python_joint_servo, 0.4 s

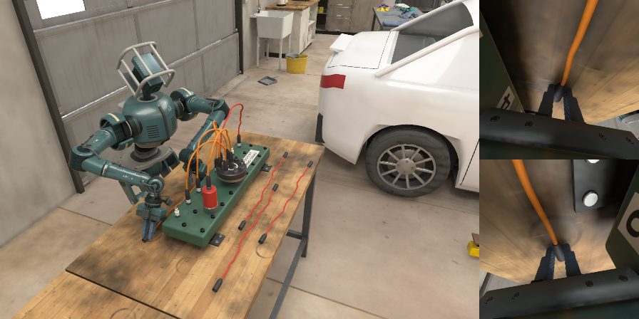R joints 107 53 -124 97 70 -82 -62, 505 -404 15, 15 -47 -87, 95 31 0, 18. L joints 102 -4 -115 85 111 -96 10, 372 16 15, -15 48 -86, -95 -30 0, 18. Torso joints 339. Base. Camera 1467 -902 990, -57 63 -53, 75 66 -2
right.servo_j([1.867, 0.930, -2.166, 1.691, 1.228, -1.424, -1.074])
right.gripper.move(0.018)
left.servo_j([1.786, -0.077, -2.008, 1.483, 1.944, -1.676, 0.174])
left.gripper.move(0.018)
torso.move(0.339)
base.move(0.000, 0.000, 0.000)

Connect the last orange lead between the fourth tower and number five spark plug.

right.servo_j([1.899, 0.952, -2.140, 1.692, 1.284, -1.445, -1.122])
right.gripper.move(0.000)
left.servo_j([1.820, -0.044, -1.974, 1.526, 1.953, -1.664, 0.184])
left.gripper.move(0.000)
